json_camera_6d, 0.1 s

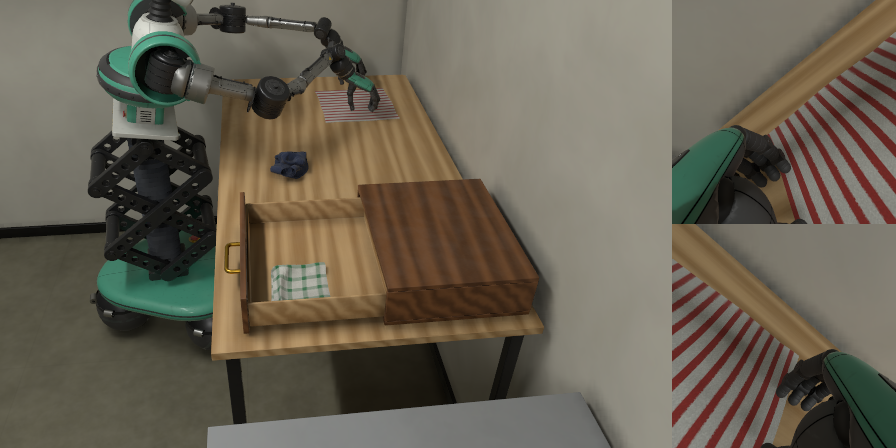R 87 -404 2112, -2 81 58, 99 -8 14, 46, tips 15 16 125, 21 77 126, 4 78 125, -12 78 121, -28 80 109. L 54 -531 2284, -3 80 60, -99 7 -14, 47, tips 14 -16 124, 21 -78 125, 4 -78 125, -13 -78 122, -28 -80 109. Base. Camera 967, 2 -81 -59
{"right": {"position": [0.087, -0.404, 2.112], "rotation": [-0.165, -0.579, 0.798, 0.986, -0.082, 0.145], "gripper": 0.046, "thumb": [0.015, 0.016, 0.125], "index": [0.021, 0.077, 0.126], "middle": [0.004, 0.078, 0.125], "ring": [-0.012, 0.078, 0.121], "little": [-0.028, 0.080, 0.109]}, "left": {"position": [0.054, -0.531, 2.284], "rotation": [0.154, 0.600, -0.785, -0.988, 0.071, -0.140], "gripper": 0.047, "thumb": [0.014, -0.016, 0.124], "index": [0.021, -0.078, 0.125], "middle": [0.004, -0.078, 0.125], "ring": [-0.013, -0.078, 0.122], "little": [-0.028, -0.080, 0.109]}, "base": [0.000, 0.000, 0.000]}

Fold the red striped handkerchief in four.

{"right": {"position": [0.092, -0.388, 2.127], "rotation": [-0.166, -0.578, 0.799, 0.986, -0.081, 0.146], "gripper": 0.046, "thumb": [0.015, 0.016, 0.125], "index": [0.021, 0.077, 0.126], "middle": [0.004, 0.078, 0.125], "ring": [-0.012, 0.079, 0.121], "little": [-0.028, 0.080, 0.109]}, "left": {"position": [0.059, -0.514, 2.296], "rotation": [0.154, 0.601, -0.785, -0.988, 0.070, -0.140], "gripper": 0.047, "thumb": [0.014, -0.016, 0.124], "index": [0.021, -0.078, 0.125], "middle": [0.004, -0.077, 0.125], "ring": [-0.013, -0.078, 0.122], "little": [-0.028, -0.080, 0.109]}, "base": [0.000, 0.000, 0.000]}
